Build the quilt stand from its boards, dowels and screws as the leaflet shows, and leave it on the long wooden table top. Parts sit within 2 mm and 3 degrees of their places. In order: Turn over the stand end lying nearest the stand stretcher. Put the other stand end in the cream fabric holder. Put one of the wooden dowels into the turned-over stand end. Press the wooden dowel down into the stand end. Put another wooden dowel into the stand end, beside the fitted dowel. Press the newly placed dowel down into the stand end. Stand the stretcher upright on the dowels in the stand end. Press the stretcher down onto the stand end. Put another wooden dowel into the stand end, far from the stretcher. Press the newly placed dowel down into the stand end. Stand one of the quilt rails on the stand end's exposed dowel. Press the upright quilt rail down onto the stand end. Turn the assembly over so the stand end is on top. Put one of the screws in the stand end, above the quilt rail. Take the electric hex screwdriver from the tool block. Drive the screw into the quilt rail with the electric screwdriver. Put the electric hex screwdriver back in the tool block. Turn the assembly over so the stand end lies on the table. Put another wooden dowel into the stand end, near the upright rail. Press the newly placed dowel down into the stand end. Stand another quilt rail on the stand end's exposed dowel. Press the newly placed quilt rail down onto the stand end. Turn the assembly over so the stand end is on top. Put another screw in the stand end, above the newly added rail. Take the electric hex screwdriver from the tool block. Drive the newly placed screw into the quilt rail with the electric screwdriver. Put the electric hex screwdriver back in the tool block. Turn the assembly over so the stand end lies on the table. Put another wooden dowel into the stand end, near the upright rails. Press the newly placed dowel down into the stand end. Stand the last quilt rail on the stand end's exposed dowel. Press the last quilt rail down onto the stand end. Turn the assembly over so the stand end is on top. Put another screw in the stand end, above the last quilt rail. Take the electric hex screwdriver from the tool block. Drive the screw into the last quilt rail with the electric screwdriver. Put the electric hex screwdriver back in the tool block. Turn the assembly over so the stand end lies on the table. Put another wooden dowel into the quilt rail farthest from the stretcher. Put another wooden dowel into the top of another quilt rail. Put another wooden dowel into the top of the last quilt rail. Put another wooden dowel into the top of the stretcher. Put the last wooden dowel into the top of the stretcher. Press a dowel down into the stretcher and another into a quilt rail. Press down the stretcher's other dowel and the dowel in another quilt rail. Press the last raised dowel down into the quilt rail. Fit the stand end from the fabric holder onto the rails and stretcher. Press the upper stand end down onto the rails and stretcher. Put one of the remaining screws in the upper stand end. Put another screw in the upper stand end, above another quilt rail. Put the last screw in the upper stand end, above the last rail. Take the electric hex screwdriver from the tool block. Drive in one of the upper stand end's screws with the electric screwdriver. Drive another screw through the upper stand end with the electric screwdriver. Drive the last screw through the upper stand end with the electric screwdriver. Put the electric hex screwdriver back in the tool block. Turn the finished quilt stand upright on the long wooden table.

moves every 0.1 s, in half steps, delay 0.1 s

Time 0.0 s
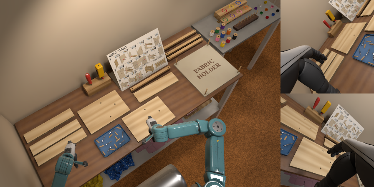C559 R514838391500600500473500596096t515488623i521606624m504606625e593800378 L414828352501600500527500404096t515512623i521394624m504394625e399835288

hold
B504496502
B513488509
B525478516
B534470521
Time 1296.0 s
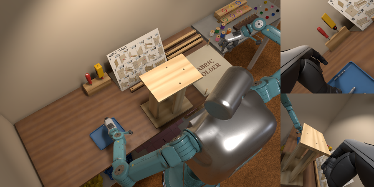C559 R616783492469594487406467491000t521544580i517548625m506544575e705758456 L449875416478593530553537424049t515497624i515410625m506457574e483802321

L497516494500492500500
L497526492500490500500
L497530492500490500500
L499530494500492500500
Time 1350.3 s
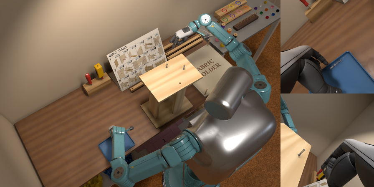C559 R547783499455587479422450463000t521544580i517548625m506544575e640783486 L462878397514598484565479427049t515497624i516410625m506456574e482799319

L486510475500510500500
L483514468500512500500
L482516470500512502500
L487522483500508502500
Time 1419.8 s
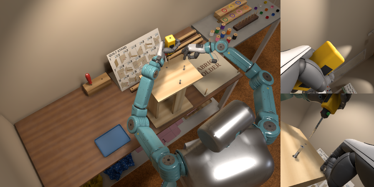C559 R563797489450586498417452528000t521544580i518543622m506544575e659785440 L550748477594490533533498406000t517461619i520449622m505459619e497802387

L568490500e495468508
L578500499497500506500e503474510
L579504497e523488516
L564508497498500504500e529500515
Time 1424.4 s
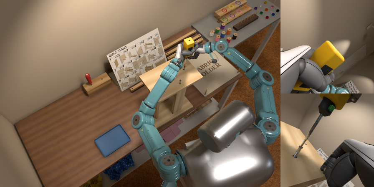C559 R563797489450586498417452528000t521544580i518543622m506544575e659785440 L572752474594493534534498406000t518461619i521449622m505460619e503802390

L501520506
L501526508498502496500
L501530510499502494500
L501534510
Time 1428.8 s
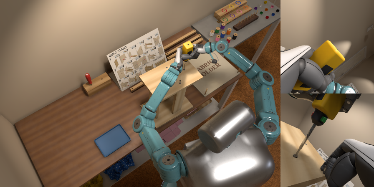C559 R564797489450586498417452528000t521544580i518544623m506544575e659785440 L572759474593492536536500407000t519461619i521449622m505460619e504809387

L503540512
hold
L503540510
hold
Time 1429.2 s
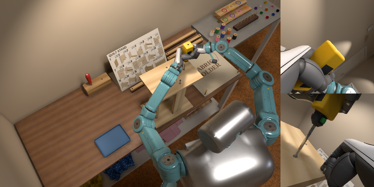C559 R564797489450586498417452528000t521544580i518544623m506544575e659785440 L572759474593492536536500407000t519461619i521449622m505460619e504809387

L505540510
L505540510
hold
hold
Le485506491
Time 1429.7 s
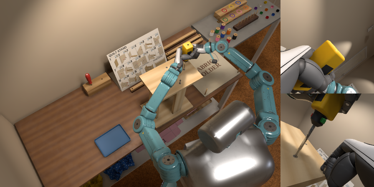C559 R564797489450586498417452528000t521544580i518544623m506544575e659785440 L572759474593492537537500407000t519461619i521449622m505459620e504809387

Le463484489
Le447464489
L503542512e447456489
Le453454490
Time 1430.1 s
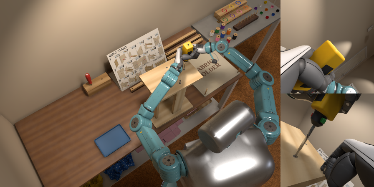C559 R564797489450586498417452528000t521544580i518544623m506544575e659785440 L572759474593492537537500407000t519461619i521449622m505459620e497801387

Le459456488
L501542510e465460489
Le473464492
L501542512e481472492
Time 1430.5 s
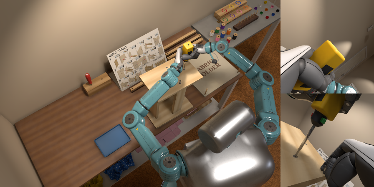C559 R564797489450586498417452528000t521544580i518544623m506544575e659785440 L572759474593492537537500407000t519461619i521449622m505459620e490789386

Le487484493
hold
hold
hold
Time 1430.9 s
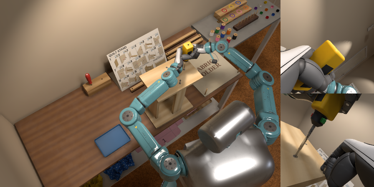C559 R564797489450586498417452528000t521544580i518544623m506544575e659785440 L572759474593493536537500407000t519461619i521449622m505459620e488783385

L499530512497498490500
L497518514497486490500
L497510514499480490500e533574509
L495502514499478492500e539572509
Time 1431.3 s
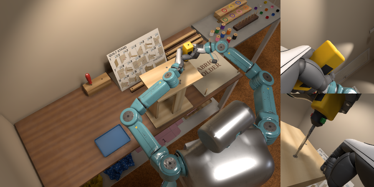C559 R564797489450586498417452528000t521544580i518543623m506544575e659785440 L572759475589492544544499410000t519461619i521449622m505459620e491790387

L495500510499484492500e528546506
L497494506e512516503
L497484506e504496502
L500476504e502486504
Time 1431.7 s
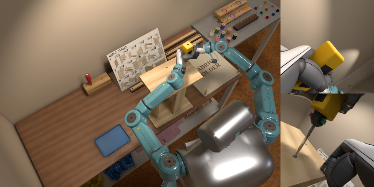C559 R563797489450586498417452528000t521544580i518543622m506544575e659785440 L570758476585489552552497414000t517461619i520449622m505459620e494795388

L502480502e502486504
Le500494502
hold
hold
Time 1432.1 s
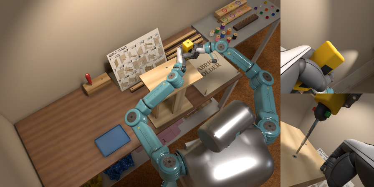C559 R563797489450586498417452528000t521544580i518543622m506544575e659785440 L571755476585488552552497415000t518461619i520449622m505459620e495793388

L499502506
L499494506
L499482506
L500470500
L497462490
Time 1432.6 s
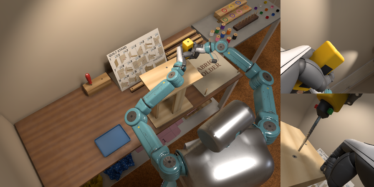C559 R563797489450586498417452528000t521544580i518543622m506544575e659785440 L571751476585488552552497415000t518461619i520449622m505459620e495790389

L492468471500500504500e477472490
L484484452497500506500e464480479
L481496436497500508500e454490470
L482500430497500508500e455494468
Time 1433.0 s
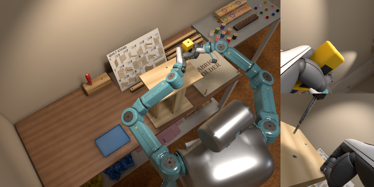C559 R563797489450586498417452528000t521544580i518543622m506544575e659785440 L568747466585491552552498415000t518461619i520449622m505459620e488787385

L485504439497500506500e460496471
L488510455497500506500e470500475
L492514473e479502482
L495514488e487504487
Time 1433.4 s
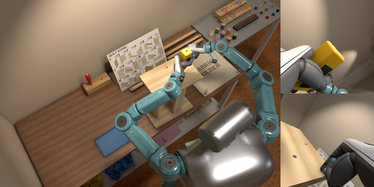C559 R563797489450586498417452528000t521544580i518543622m506544575e659785440 L565748454585495552553499415000t518461619i520449622m505459620e482787380

L498512498e493504493
hold
hold
hold
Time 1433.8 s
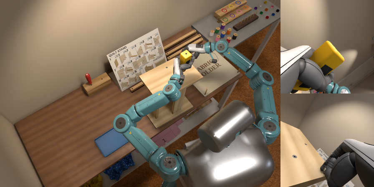C559 R563797489450586498417452528000t521544580i518543622m506544575e659785440 L565749453585495552552499415000t518461619i520449622m505459620e481788379

hold
L498504504
L496506504
L496508504
L498508504
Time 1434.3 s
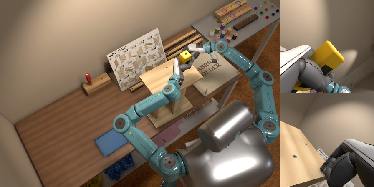C559 R563797489450586498417452528000t521544580i518543622m506544575e659785440 L564750453585495552552499415000t518461619i520449622m505459620e481788379

L499508506
hold
Lt504477489i499521490m500503498
hold
hold
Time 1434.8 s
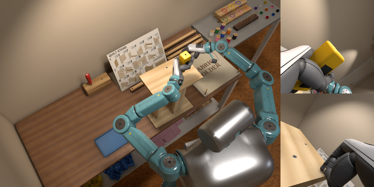C559 R563797489450586498417452528000t521544580i518543622m506544575e659785440 L564751453585495552552499415000t518461619i520449622m505459619e481789379

hold
L500502504
hold
L500504504
hold
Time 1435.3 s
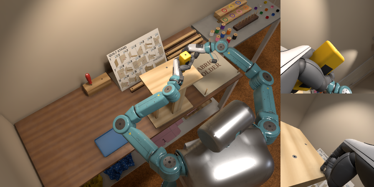C559 R563797489450586498417452528000t521544580i518543622m506544575e659785440 L564751453585495552552499415000t518461619i520449622m505459619e481789379

L501506506
hold
L499506506
hold
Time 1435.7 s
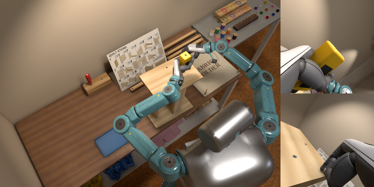C559 R564797489450586498417452528000t521544580i518543622m506544575e659785440 L565752453585495552552499415000t518461619i520449622m505459619e481790378

hold
hold
L501504506
L502506504500500498500
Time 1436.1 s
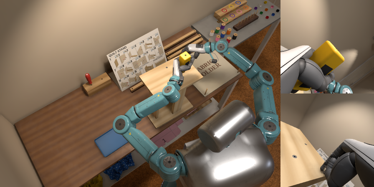C559 R564797489450586498417452528000t521544580i518543622m506544575e659785440 L565752453585495552552499415000t518461619i520449622m505459619e481790378

L502510504
L501512506500500498500
Ri502491495
L501512508
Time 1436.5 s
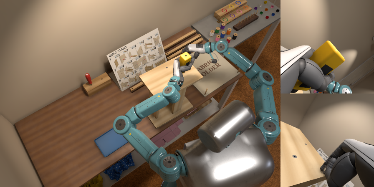C559 R564797489450586498417452528000t521544580i518543622m506544575e659785440 L565752452585494552552500415000t519461619i521448622m505459619e481791378

hold
hold
hold
Ri502492496
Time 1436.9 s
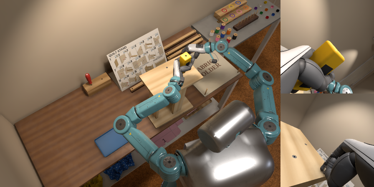C559 R564797489450586498417452528000t521544580i518542622m506544575e659785440 L565752453585494553553499415000t519461619i521448622m505459619e481791379

L499514508500502496500
L499518508501502494500
L499524508501502494500
L501528510501502494500
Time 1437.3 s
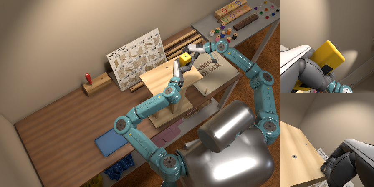C559 R564797489450587498417452528000t521544580i518542622m506544575e659785440 L565753452585493553553500415000t519461619i521448622m505459619e481792378

L501530512t501477489
L501532512
hold
L499532514
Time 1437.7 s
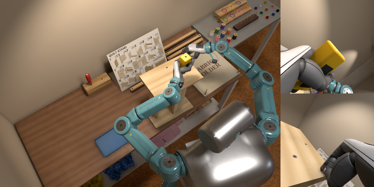C559 R564797489450587498417452528000t521544580i518543622m506544575e659785440 L565754452584493553553500415000t519461619i521448622m505459619e482793378

L499532514
hold
L499532512
L501532512501504492500
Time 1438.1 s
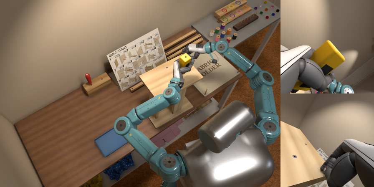C559 R564797489450586498417452528000t521544580i518543622m506544575e659785440 L565754452584493553554500416000t519461619i521448622m505459619e482793378

L501532512
hold
L499532514
L499532514
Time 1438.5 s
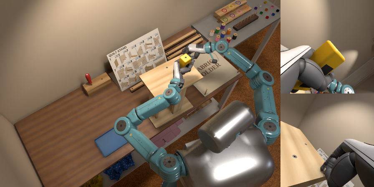C559 R564797489450586498417452528000t521544580i518543622m506544575e659785440 L565755452584493554554500416000t519461619i521448622m505459619e482794378

L499532512
hold
L501532512
hold
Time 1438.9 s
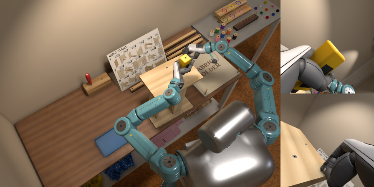C559 R564797489450587498417452528000t521544580i518543622m506544575e659785440 L565756452584493554554500416000t519461619i521448622m505459619e482795378

L501532512
hold
L501532512
hold
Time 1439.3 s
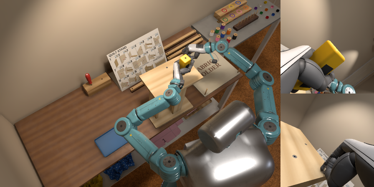C559 R564797489450587498417452528000t521544580i518543622m506544575e659785440 L565756452584493554554500416000t519461619i521448622m505459619e482795378

L501532512
hold
L501532512
L501532512
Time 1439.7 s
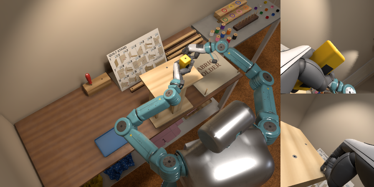C559 R564797489450587498417452528000t521544580i518543622m506544575e659785440 L565757452584493554555500416000t519461619i521448622m505459619e482796378

L501532512
L501532512
L501532512
L501532512
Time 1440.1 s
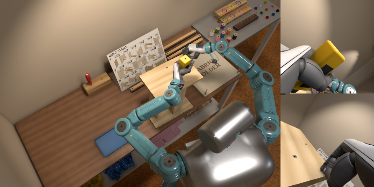C559 R564797489450587498417452528000t521544580i518543622m506544575e659785440 L565757452584493555555500416000t519461619i521448622m505459619e482796378

L501532512
L501532512
L501532512
L501532512
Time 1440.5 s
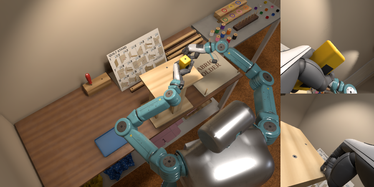C559 R564797489450587498417452528000t521544580i518543622m506544575e659785440 L565758452583493555555500416000t519461619i521448622m505459619e482797378

L501532512
L501532512
L501532512
L501532512
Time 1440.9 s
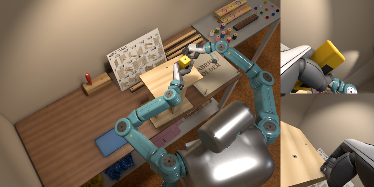C559 R564797489450587498417452528000t521544580i518543622m506544575e659785440 L565758452583493555555500417000t519461619i521448622m505459619e482797378

L501532512
L501532512
L501532512
L501532512
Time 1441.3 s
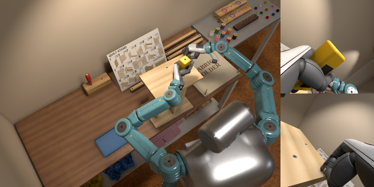C559 R564797489450587498417452528000t521544580i518543622m506544575e659785440 L565759452583493555555500417000t519461619i521448622m505459619e482798378

L501532512
L501532512
L501534512
hold
